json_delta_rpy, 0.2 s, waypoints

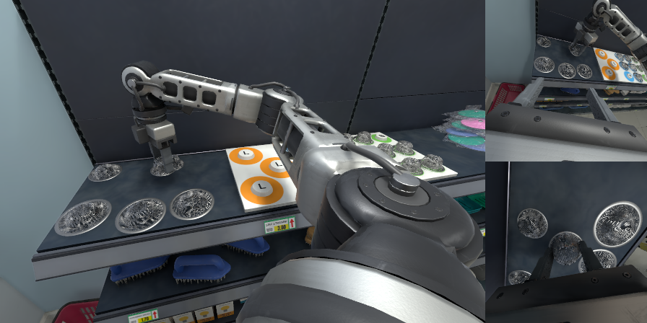R 497 -337 1082, 1 0 -100, -97 23 -1, 50. L 374 -4 1247, 38 -73 -57, -84 -53 12, 83. Base. Head -58 33. Camera 88 -75 1372, 45 -71 -54, -85 -53 0

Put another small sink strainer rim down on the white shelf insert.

{"right": {"position": {"x": -52.4, "y": -37.3, "z": 12.9}, "rotation": {"roll": 0.1, "pitch": 0.3, "yaw": 0.0}, "grip": 0.38}, "left": {"position": {"x": -0.5, "y": -0.5, "z": 0.2}, "rotation": {"roll": 0.1, "pitch": 0.0, "yaw": 0.0}}}
